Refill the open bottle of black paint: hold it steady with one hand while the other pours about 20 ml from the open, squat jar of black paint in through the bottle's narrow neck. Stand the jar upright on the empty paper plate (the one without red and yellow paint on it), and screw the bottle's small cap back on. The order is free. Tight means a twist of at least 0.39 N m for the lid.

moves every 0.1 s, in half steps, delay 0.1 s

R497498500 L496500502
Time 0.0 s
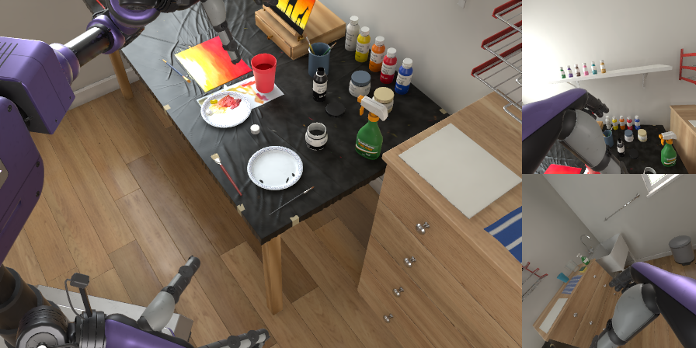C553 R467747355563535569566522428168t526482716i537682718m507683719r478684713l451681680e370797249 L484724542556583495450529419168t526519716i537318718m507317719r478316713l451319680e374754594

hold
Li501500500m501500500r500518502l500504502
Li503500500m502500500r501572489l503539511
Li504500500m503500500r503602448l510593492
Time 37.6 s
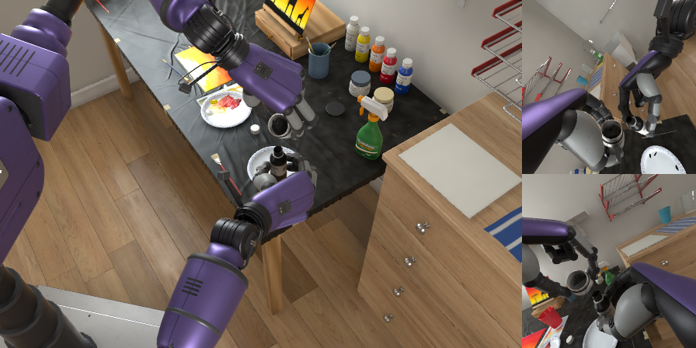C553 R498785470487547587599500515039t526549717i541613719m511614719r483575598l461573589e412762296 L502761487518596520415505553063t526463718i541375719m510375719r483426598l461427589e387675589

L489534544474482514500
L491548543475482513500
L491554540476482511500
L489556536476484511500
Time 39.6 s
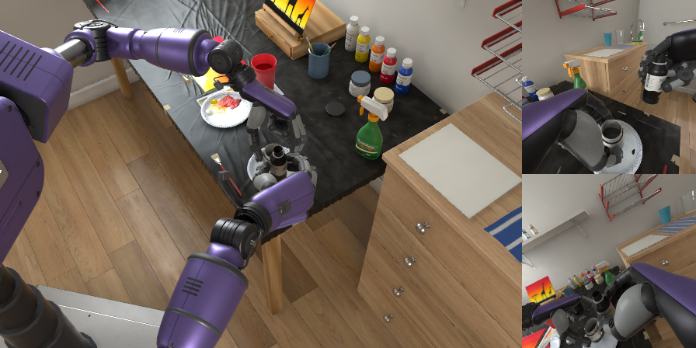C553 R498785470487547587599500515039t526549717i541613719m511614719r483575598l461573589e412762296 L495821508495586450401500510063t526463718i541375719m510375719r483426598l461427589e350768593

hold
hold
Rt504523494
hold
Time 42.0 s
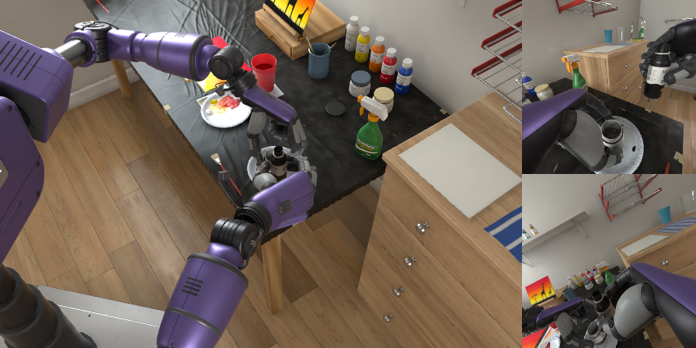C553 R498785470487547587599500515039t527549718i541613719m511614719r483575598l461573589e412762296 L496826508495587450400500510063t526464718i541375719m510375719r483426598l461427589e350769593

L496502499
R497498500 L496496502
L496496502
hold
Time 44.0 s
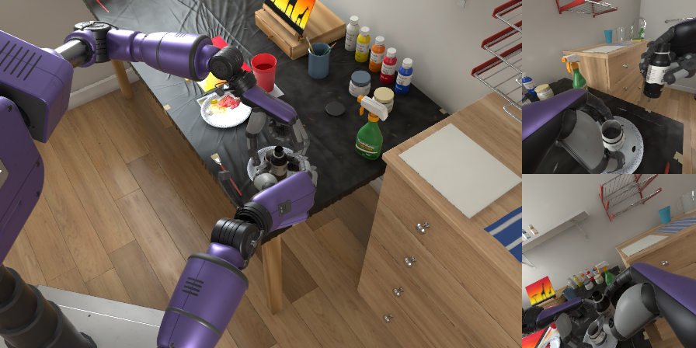C553 R499785470487547587599500515039t527549717i541613719m512614719r483575598l461573589e412762296 L495826508495587450400500510088t526475718i542362719m511361719r483429609l462430597e349769593

hold
L497496500r499500503l500500503
L497488500l500500503
L497478500r500500501l500500503
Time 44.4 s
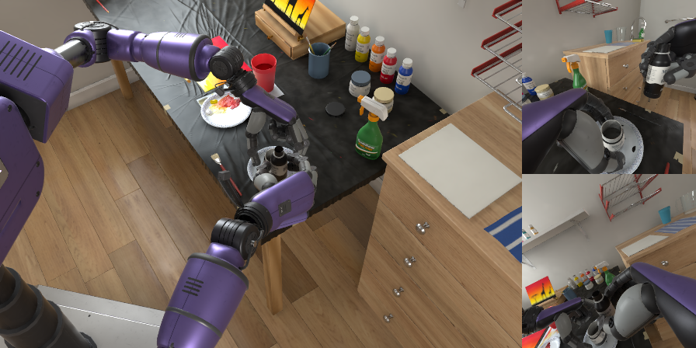C553 R499785470487547587599500515039t527549717i541613719m512614719r483575598l461573589e412762296 L495826508495587450400500509088t526476718i542361719m511361719r483430615l462431601e349769593

L496464499
L494456503l501501502
L492448509506502500500
L487448518508504500500t500492500i500507500m500508500
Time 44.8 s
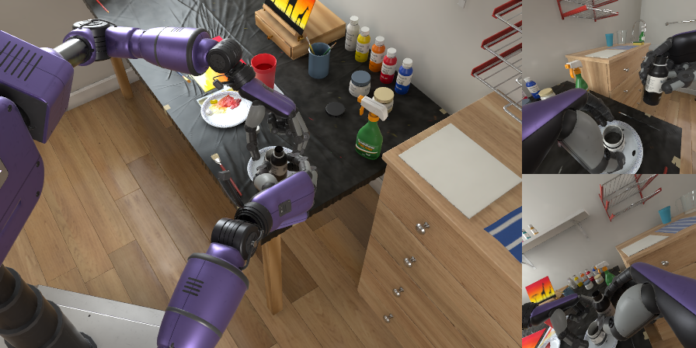C553 R499785470487547587599500515039t527549717i541613719m512614719r483575598l461573589e412762296 L495818509496587451400500509088t526476718i542361719m511361719r483430616l462431604e349768593

L483450531514504499500t500488500i500512500m500512500
L477462544520504499500t500488500i500512500m500512500
L473474554527506500500t500490500i500512500m500512500
L469488561531508498500t500491500i500505500m500505500
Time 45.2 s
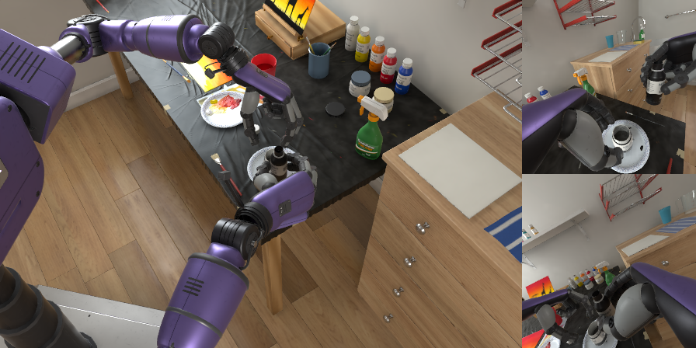C553 R499785470487547587599500515039t527549717i541613719m512614719r483575598l461573589e412762296 L492809518498593462400502509063t526463718i542374719m511374719r483430616l463432604e346765595

L469498567533508500500t500497500i500505500m500505500
Rt501523494m499490496 L468508565531506501500t500497500e508462515
L472516561528506501500t500497499m500503499r500500499l501500499e506468514
L474524552523506502500t500498500m500501500r499500500l501500500e509474511
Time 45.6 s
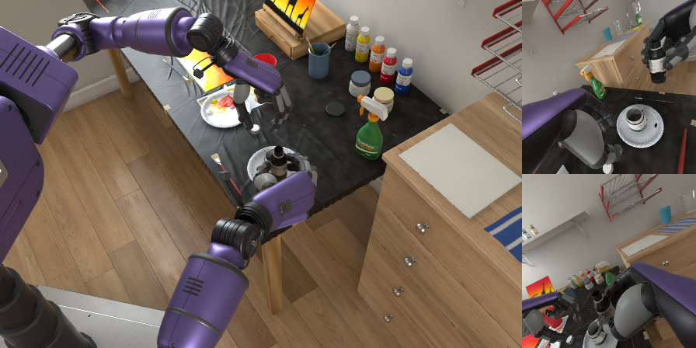C553 R499785470487547587599500515039t526549717i541613719m512614719r483575598l461573589e412762296 L485810534500599484401502512051t527457718i542381719m511380719r483430616l463432604e340764595

L478530545517504502500t500497500i500502500m500502500r500500499e508478510
L482536541514502502500t499500500i500501500m501500500r500500501
L485536532511502502500i500499500r500500501
L487532523507502501500t500501500i500499500m500499500r499500500
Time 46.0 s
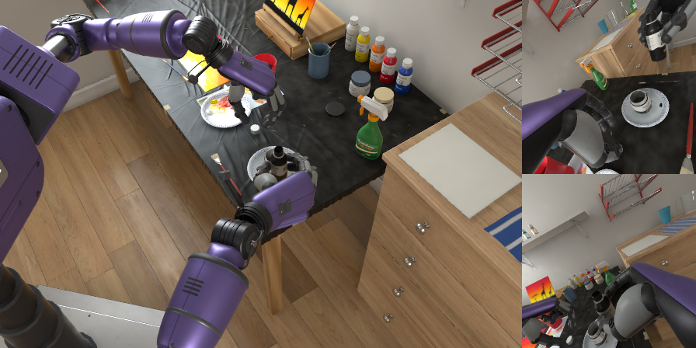C553 R499785470487547587599500515039t526549717i541613719m511614719r483575598l461573589e412762296 L481817544500600496401501514047t526455718i542382719m511381719r483430616l463432604e334764595

L490526520506502500500r500500499
L491520516
L493512507503500500500
L496504504
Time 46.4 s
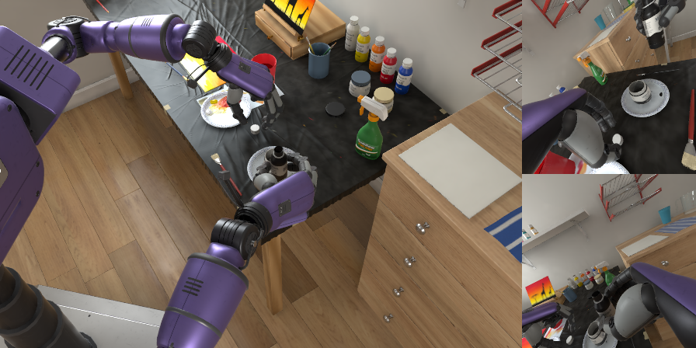C553 R499785470487547587599500515039t526549717i541613719m511614719r483575598l461573589e412762296 L480823548500600499401500516048t526456718i542381719m511381719r483430616l463432604e330766594

L497500500
L497498500
hold
hold
